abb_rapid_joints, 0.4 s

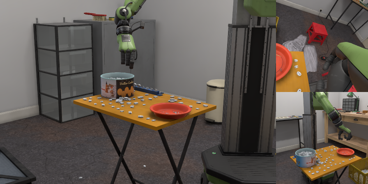R joints -56 101 61 36 94, 385 -628 190, -7 2 -100, 98 16 -6, 15, tips 17 26 106, 17 68 108, 7 43 74, -10 40 66. Torso joints 631. Base. Camera 1802 -547 444, -97 -3 -24, -4 100 1
MoveAbsJ [-55.8,101.0,60.9,35.7,94.3], vmax, fine, tool0;
g_MoveTo 14.9;
Set_thumb [17.5,25.8,106.5];
Set_index [17.0,68.1,108.0];
Set_middle [6.6,43.5,74.5];
Set_ring [-9.9,40.4,66.0];
Set_torso [630.9];
Set_base [0.0,0.0,0.0];

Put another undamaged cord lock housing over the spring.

MoveAbsJ [-55.6,101.2,60.0,37.4,94.5], vmax, fine, tool0;
g_MoveTo 15.2;
Set_thumb [17.5,25.4,107.2];
Set_index [16.9,68.1,107.9];
Set_middle [6.6,43.5,73.7];
Set_ring [-9.9,40.4,66.1];
Set_torso [583.1];
